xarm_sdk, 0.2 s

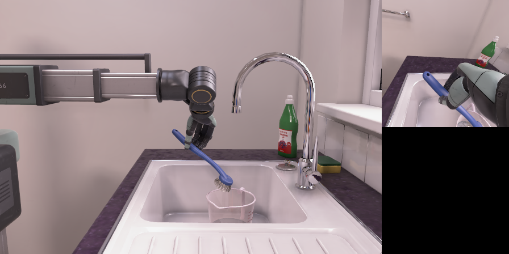R 167 -603 1012, 20 34 -92, 89 -45 2, 18, tips 15 30 124, 16 64 125, 4 62 125, -12 58 121. Camera -770 -629 1228, 98 3 -17, 3 -100 0
arm.set_servo_cartesian([167.3, -602.6, 1012.3, 178.5, -23.1, 63.8])
arm.set_gripper_position(156)
arm.move_thumb(15.4, 30.2, 124.0)
arm.move_index(16.1, 63.6, 125.3)
arm.move_middle(4.2, 62.0, 124.9)
arm.move_ring(-12.5, 58.1, 120.7)

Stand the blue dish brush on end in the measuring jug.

arm.set_servo_cartesian([141.6, -619.7, 975.4, 178.7, -31.6, 62.2])
arm.set_gripper_position(21)
arm.move_thumb(15.4, 67.2, 106.0)
arm.move_index(20.0, 37.0, 113.9)
arm.move_middle(4.6, 52.6, 120.9)
arm.move_ring(-12.1, 56.3, 120.4)
